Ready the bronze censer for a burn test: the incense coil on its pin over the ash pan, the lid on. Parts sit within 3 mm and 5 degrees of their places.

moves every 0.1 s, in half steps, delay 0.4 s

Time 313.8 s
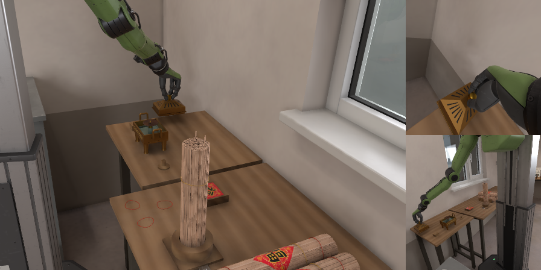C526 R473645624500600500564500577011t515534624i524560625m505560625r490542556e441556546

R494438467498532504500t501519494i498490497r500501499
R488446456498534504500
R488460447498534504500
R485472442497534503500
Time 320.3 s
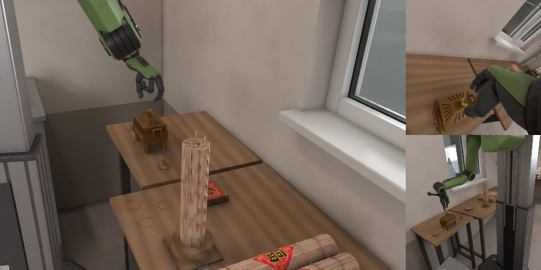C526 R460622568499600499593501463045t515517625i523576626m506576626r490541566e450561507

R500498500500498500500
hold
hold
hold
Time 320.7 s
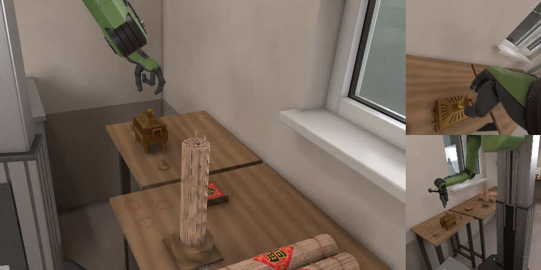C526 R460617568500600499596500473045t515517625i523576626m506576626r490541566e454558504

hold
hold
hold
hold
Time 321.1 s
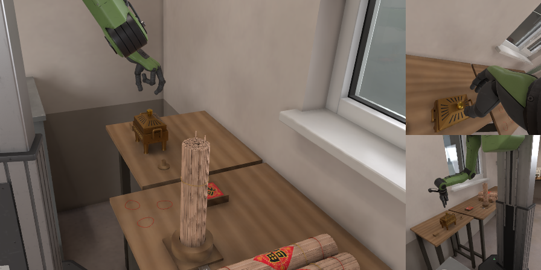C526 R460617568499600499597500474045t515517625i523576626m506576626r490541566e455558504

hold
hold
hold
hold
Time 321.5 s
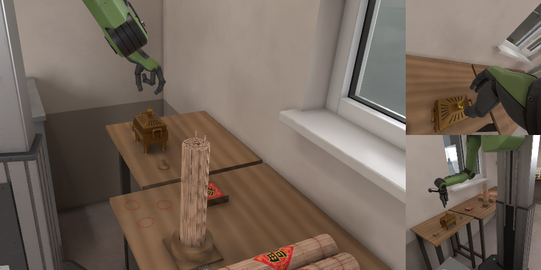C526 R460617568499600499597500474045t515517625i523576626m506576626r490541566e455558504

done
